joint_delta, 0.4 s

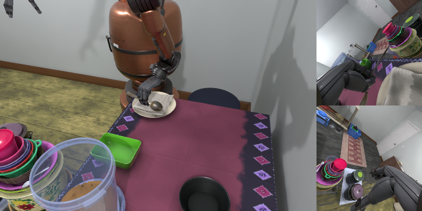R joints -37 49 -3 89 -63 37 80, 538 109 402, 0 0 -100, 100 0 0, 81, tips 13 -10 103, 18 89 104, 3 90 105, -11 90 102. L joints 56 70 -28 126 -41 -87 -12, 202 427 75, 23 13 -96, -92 -29 -26, 0, tips 13 -39 102, 19 -44 104, 3 -40 103, -10 -37 102. Torso joints 215. Camera 465 1132 617, -34 -73 -60, -90 44 -2

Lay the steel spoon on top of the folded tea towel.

L513567425464330400372500t502488494i498508496m500502499r501500499
